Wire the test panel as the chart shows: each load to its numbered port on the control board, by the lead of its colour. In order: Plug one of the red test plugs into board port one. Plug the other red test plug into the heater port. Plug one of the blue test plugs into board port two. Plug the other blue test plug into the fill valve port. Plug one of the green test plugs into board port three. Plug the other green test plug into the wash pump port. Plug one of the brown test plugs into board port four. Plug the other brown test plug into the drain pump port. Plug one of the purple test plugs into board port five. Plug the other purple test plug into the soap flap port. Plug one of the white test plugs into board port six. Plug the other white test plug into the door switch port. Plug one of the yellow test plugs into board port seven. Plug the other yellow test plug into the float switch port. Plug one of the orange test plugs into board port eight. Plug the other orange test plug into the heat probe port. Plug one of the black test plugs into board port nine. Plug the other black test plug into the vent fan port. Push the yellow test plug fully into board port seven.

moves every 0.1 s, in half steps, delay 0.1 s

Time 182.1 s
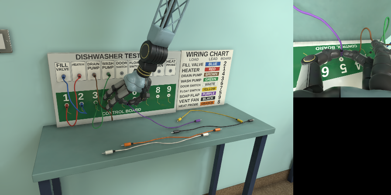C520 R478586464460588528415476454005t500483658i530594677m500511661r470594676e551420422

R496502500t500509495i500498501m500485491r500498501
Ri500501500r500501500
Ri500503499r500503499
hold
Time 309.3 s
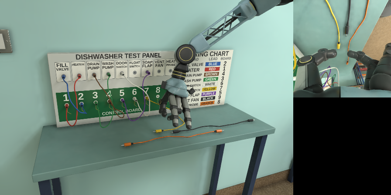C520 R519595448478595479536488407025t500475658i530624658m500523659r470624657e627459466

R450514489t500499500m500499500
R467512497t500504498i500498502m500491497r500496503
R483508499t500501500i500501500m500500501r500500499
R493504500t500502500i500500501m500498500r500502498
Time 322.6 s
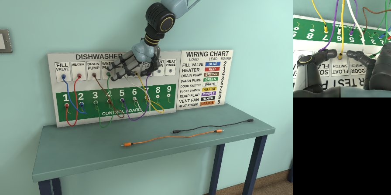C520 R490553473469586540413492452025t500474658i530622659m500522660r470624657e601418448

R517452459500494500500t500502500
R518458442497488499500e527456478
R516476424496478498500e525468484
R513502409493466497500t500501500e518482491
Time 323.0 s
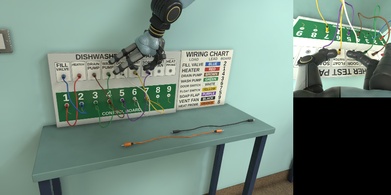C520 R494543463467586538416491446024t500475658i530624657m500522660r470624657e606409444

R509536390492456495500e507504503
R509560379491450494500e493526516
R505580374492444491500e477542524
R501588374492438491500
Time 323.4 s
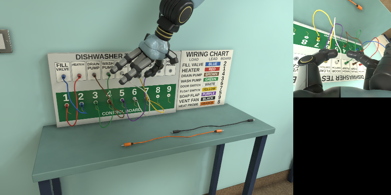C520 R496552439461589522437491423023t500476658i530625657m500522660r470624657e605413446

R496594377492432491500
R493594391492434491500
R489580422495442492500
R483566451497452492500
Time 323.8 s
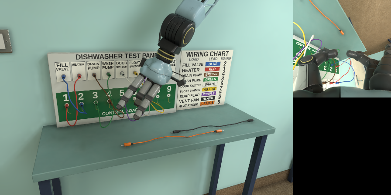C520 R495571414462592499479490403023t500476658i530625657m500522660r470624657e591423448

R482558464497458492500e428520484
R481554474497462492500e440530491
R480550491498466494500e467550511
R478544502500468496500e493570530
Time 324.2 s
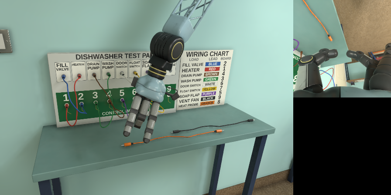C520 R492584407469594487509490401023t500476658i530625657m500522660r470624657e579429447

R479544508500470496500
R473542522500472496500
R466542540501476494500
R470534547501484497500
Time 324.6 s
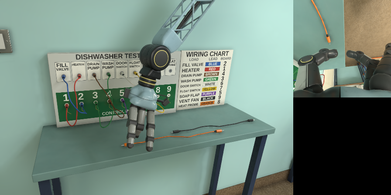C520 R486593410476595481529489405023t500476658i530625657m500522660r470624657e580447454

R479522542500490500500
R489512528
R493506516
R497504507
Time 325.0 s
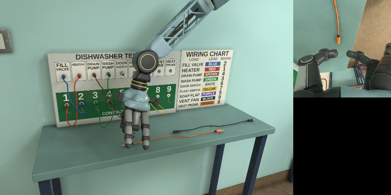C520 R482597418478595480535488407023t500476658i530625657m500522660r470624657e581455457

hold
hold
hold
R501508502499502506500
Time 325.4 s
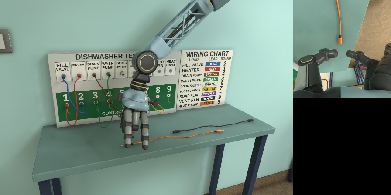C520 R482598418478595480535489407023t500476658i530625657m500522660r470624657e581455457

R507518503499502513500
R514532508496502524500e538526519
R517540508493504530500e551536525
R519542507494504528500e541534519
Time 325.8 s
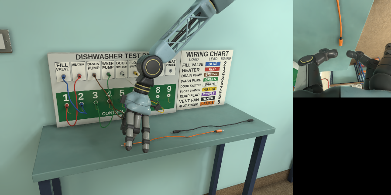C520 R483602419467592478535491407023t500476658i530625657m500522660r470624657e588459460

R514536503497502521500e521524511
R504528500497500511500e505516504
R503522501t500501500m500498500e496514500
R501516502t500505500m500495500e496510500
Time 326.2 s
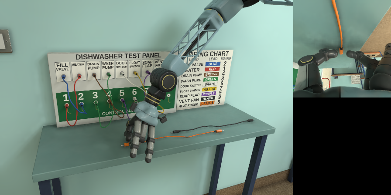C520 R485609420456586476535492407023t500476658i530625657m500522660r470624657e590464461

R500510500
Rm500495500
Rt500502501m500495500
R502508496498500501500t500502501m500495500
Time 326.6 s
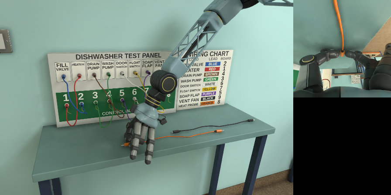C520 R485610420455586477535493407014t500480657i530625657m500517660r470624657e589464461

Rt500502501m500495500
Rt500503501m500495500
Rt500503501m500501500
Rt500504498i500497503m500491495r500497502
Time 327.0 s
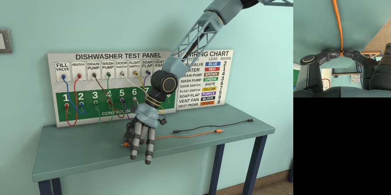C520 R485610420455586476535493407007t500482657i530625657m500512661r470624657e589464461

Rt500509495i500493506m500482488r500493506
Rt500513492i500493506m500474482r500493506
Ri500492506r500492506
R502500496t500515492i500492506m500474482r500492506
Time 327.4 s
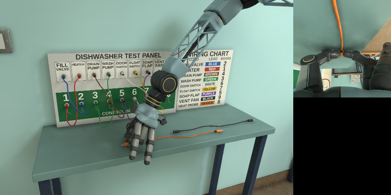C520 R485610420455586476535493407006t500483656i530618662m500512660r470618663e589464461

R502494496i500492506r500492506
R501482497i500492505r500492505
R500468500t500512493i500492505m500478485r500492505
R500452500t500509495i500492505m500483489r500492505
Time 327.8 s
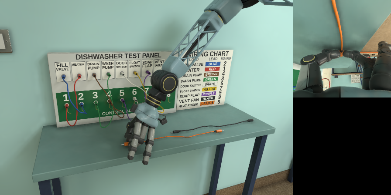C520 R485609420455586476535492407005t500483657i530610669m500512660r470609669e590463461

R500444500t500506497i500492505m500487492r500492505
R500460500i500492504r500493504e520480502
R502486499i500496502r500497502e514496503
Ri500498501r500499500e500504500
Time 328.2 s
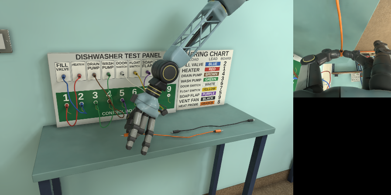C520 R485599420455586476535492407006t500483657i530598675m500511660r470599675e594456461

Ri500498501
hold
Ri500499500r500498501
hold
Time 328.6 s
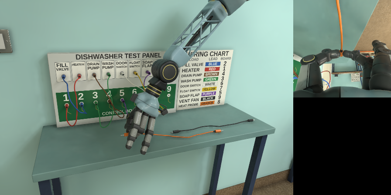C520 R485599420455586476535492407006t500483657i530596676m500511660r470598675e594456461

R502496499i500499500r500497501e503500501
R506492494499502498500e502494499
R512482490497504495500e509484499
R522472482494506494500e519476500
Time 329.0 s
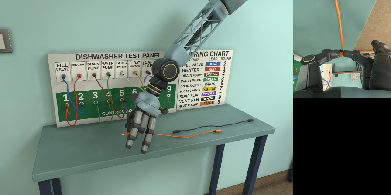C520 R486598419455586476534491406006t500483657i530595676m500511660r470595676e594456461

R534454479489508490500
R547440480486512485500t500507496i500499500m500486492
R555424486480514484500t500509495m500483490
R561416492477516482500t500511494m500481488
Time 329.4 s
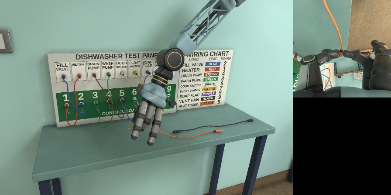C520 R495585415461588471524479405005t500483657i530594676m500511660r470595676e605448462

R569412511475520483500t500512493m500479486e621498511
R574416527474522485500t500514492m500476484e630502508
R578426541475526490500t500515491m500474482
R581436553479530492500r500499500
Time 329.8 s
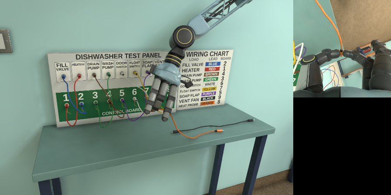C520 R510568420465586463505462408005t500483657i530594676m500511661r470595676e631445463

R584450565482534495500t500517490m500473481
R585462574487540499500
R586474580491542501500
R586484583494544502500e608474461
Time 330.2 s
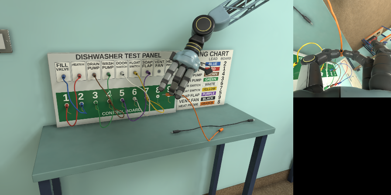C520 R528559435456583466479454414005t500483658i530594676m500511661r470594676e656439457

R580496586497546499500e589470461
R574508591502548499500
R559524590506550498500
R545540590512550497500
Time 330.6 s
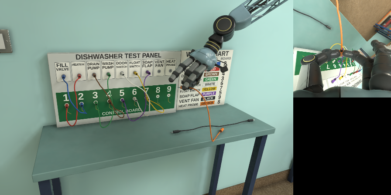C520 R543560454447583484451454426005t500483658i530594676m500511661r470594676e669431450

R529542576514542496500
R512532554512528497500
R504526536511520495500
R500526531510518494500
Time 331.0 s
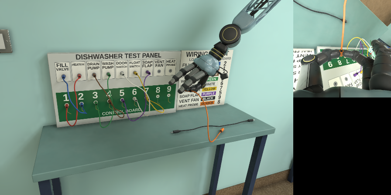C520 R547568467447585502433460437005t500483658i530594676m500511661r470594676e651417448

R496526531510516494500
R496526531510516494500
R491526531510516494500e369472488
R481526531510516494500e377486488
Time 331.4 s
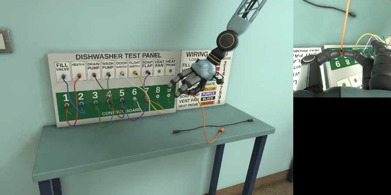C520 R546574474451586513425466443005t500483658i530594676m500511661r470594676e627410446

R479530527509516492500e382496489
R475530528509516492500e385502490
R456532523509516492500e379512489
R432532517507514493500e376520486
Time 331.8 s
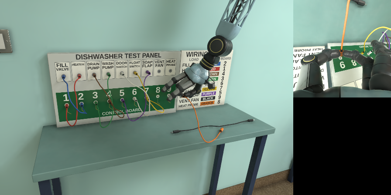C520 R541581480457587523417472451005t500483658i530594676m500511661r470594676e606412445

R419526506506510494500e384520481
R418518497e400516480
R430512494e423514482
R447508498
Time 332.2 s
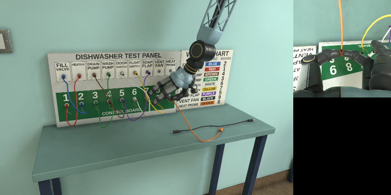C520 R525585481460588527415475454005t500483658i530594676m500511661r470594676e587415442

R467506500t500516490m500474482
R482502502t500512493i500497501m500479486r500497501
Rt500509495i500495502m500484490r500496502
R497500499t500508495i500498501m500486491r500498501
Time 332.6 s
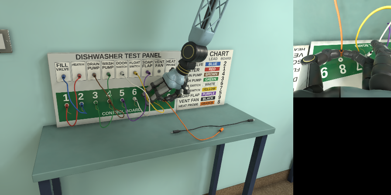C520 R521586481460588527415476454005t500483658i530592677m500511661r470592677e583417441

Ri500501500r500501500
Ri500503499
R501500502
R500498507501500502500
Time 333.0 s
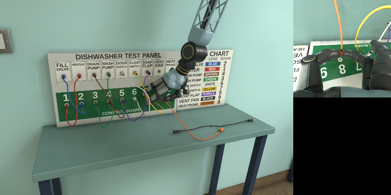C520 R520586481460588527415476454005t500483658i530593677m500511661r470593677e583417441

R496496512r500501499
R495494515501500502500
R495496518
R495500515
